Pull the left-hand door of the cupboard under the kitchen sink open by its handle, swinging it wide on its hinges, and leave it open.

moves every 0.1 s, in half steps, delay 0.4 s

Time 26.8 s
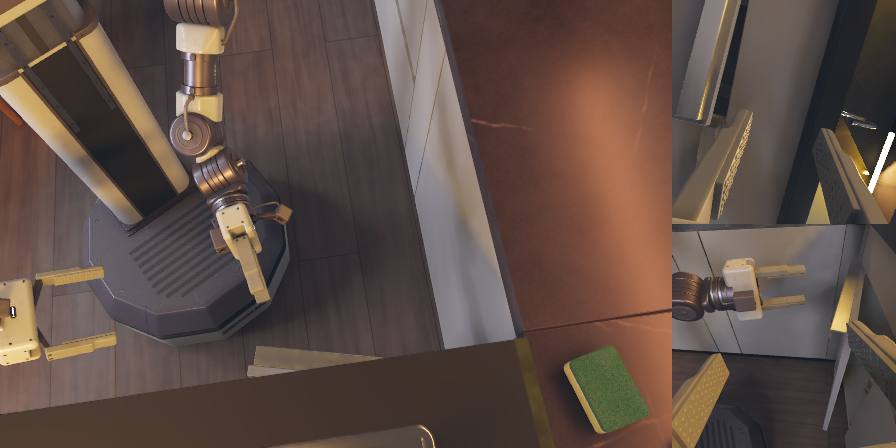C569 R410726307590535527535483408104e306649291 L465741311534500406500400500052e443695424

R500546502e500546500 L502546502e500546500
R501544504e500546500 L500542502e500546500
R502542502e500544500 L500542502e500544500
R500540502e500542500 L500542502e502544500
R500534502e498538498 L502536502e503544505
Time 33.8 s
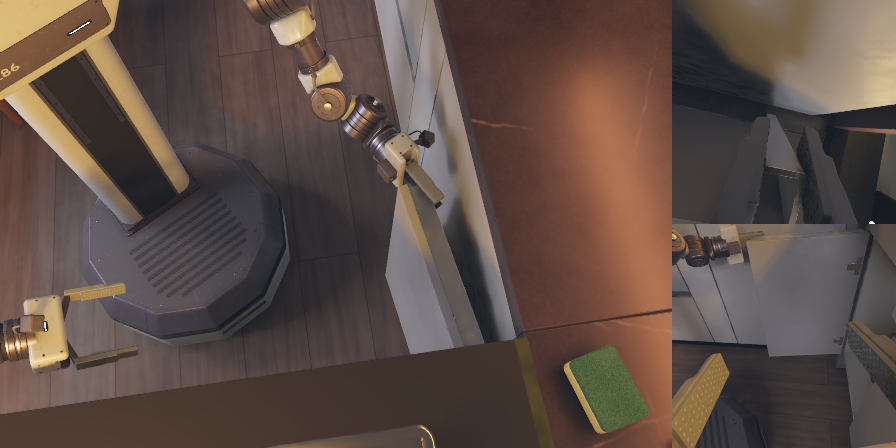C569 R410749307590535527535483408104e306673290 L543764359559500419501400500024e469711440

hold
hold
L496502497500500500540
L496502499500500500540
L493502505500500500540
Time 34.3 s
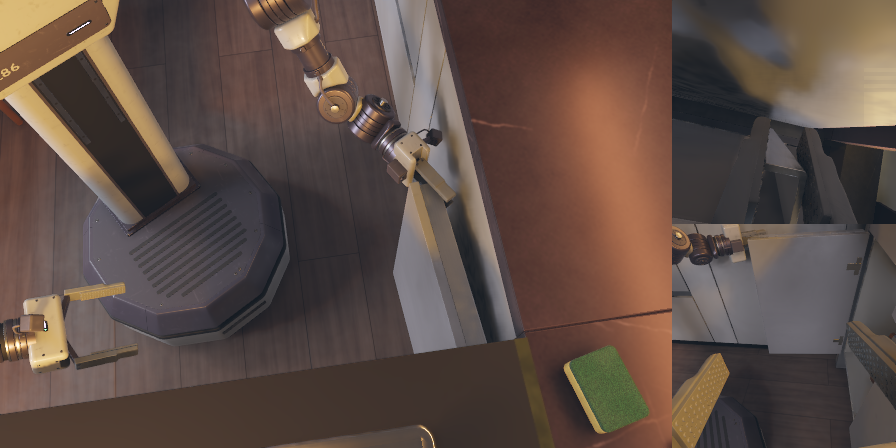C569 R410748308590535527535483408104e305673290 L547764360562500422500400500024e470712438

L494498513500500500540
L483498529500500500540
L474498542500500500540
L466500555500500500540
L463498560498500500540
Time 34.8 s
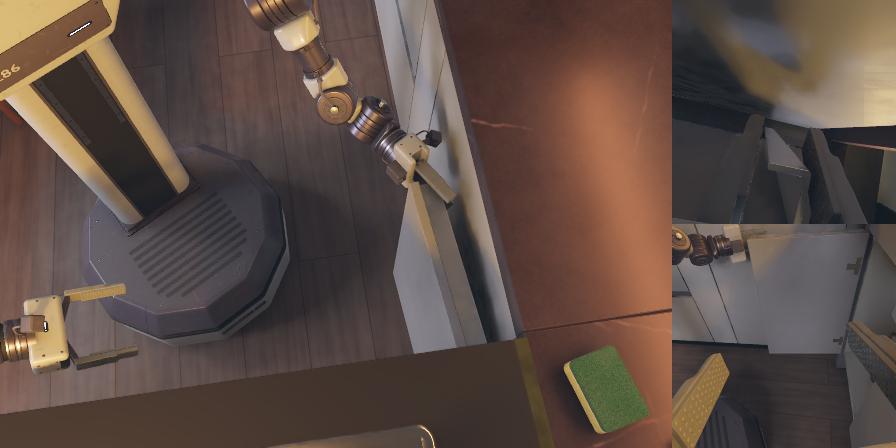C569 R410749307590535527535483408104e305673290 L547765359562500422500400500037e469712438

L457500568
L455498571
L457498568500500498500
L463498556
L478500535
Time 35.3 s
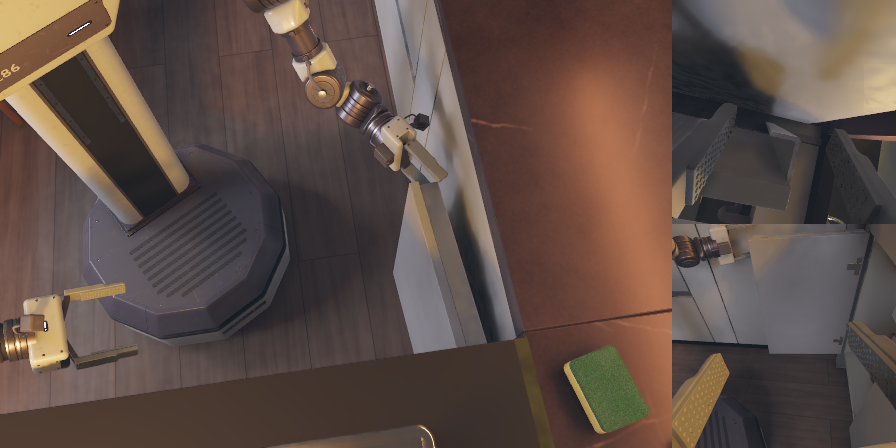C569 R410749308590535527535483408104e305673290 L541765370562500422501400500082e465710447

hold
hold
hold
hold
hold
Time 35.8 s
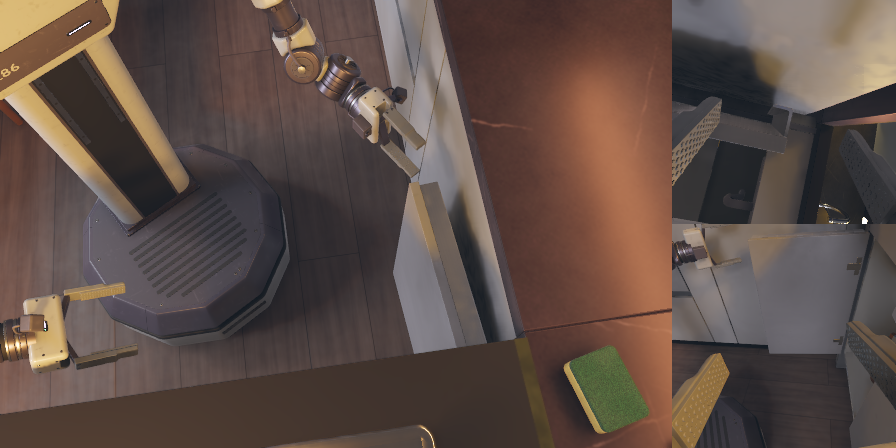C569 R410749308590535527535483408104e305673290 L531764384562500422500400500104e458708457

hold
hold
hold
hold
hold
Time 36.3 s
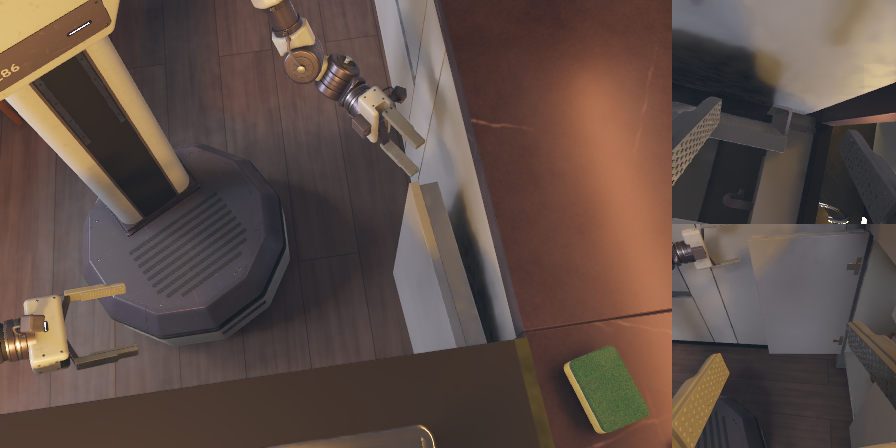C569 R410749307590535527535483408104e305673290 L531765384562500422500400500104e458708457

hold
hold
hold
hold
hold
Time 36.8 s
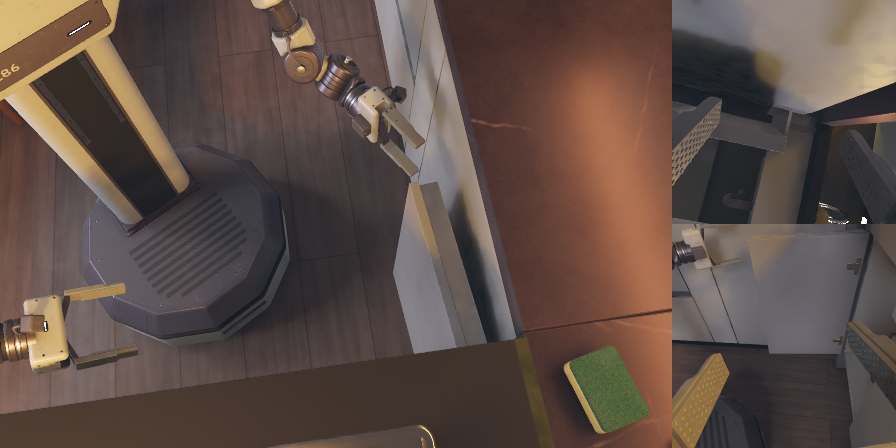C569 R410749307590535527535483408104e305673290 L531765384562500422500400500104e458708457

done
